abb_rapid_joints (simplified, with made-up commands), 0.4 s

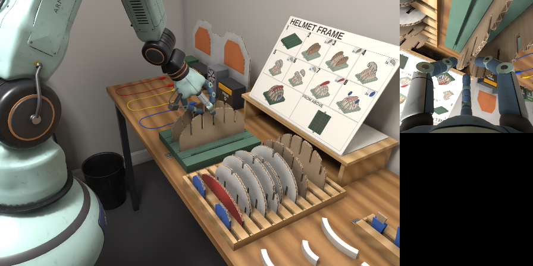R joints -28 24 127 -109 20 44, 464 177 127, 55 -3 -83, 4 100 -1, 38, tips 0 -28 146, 23 14 146, -23 14 146. Torso joints 291. Base. Camera 34 -594 587, 39 75 -53, 88 -47 -1
MoveAbsJ [-28.1,23.7,126.7,-108.8,20.3,43.7], v10, fine, tool0;
g_MoveTo 38.1;
Set_thumb [0.0,-27.8,146.1];
Set_index [23.0,13.6,146.4];
Set_middle [-23.0,13.5,146.4];
Set_torso [291.3];
Set_base [0.0,0.0,0.0];

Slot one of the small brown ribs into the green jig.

MoveAbsJ [-25.1,18.8,120.5,-65.4,23.1,5.6], v500, fine, tool0;
g_MoveTo 38.5;
Set_thumb [0.0,-27.6,146.1];
Set_index [22.6,13.8,146.2];
Set_middle [-22.6,14.0,146.6];
Set_base [0.0,-0.1,0.0];
